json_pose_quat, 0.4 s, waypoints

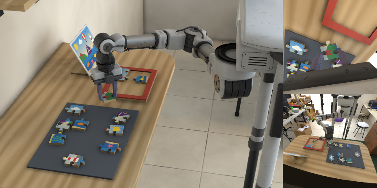R 704 -158 65, 0 1 -100, -84 -54 -1, 48. Base. Camera 312 1278 1030, 15 -83 -54, -99 -17 -2
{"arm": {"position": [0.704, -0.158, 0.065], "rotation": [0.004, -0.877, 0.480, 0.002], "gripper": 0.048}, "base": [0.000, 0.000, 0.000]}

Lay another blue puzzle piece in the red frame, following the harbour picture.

{"arm": {"position": [0.670, -0.240, 0.061], "rotation": [0.001, -0.705, 0.709, 0.004], "gripper": 0.038}}
